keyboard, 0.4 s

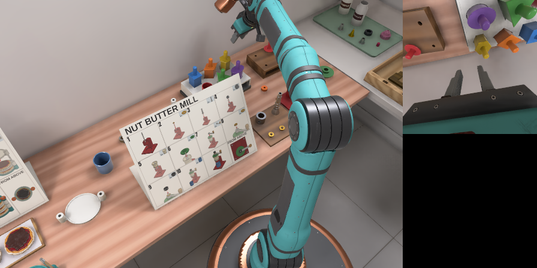R 142 809 1089, -27 90 35, -79 0 -61, 35. Base. Camera 1006, 0 80 60, 100 0 0

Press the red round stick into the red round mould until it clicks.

> d76 f24 w38 e7
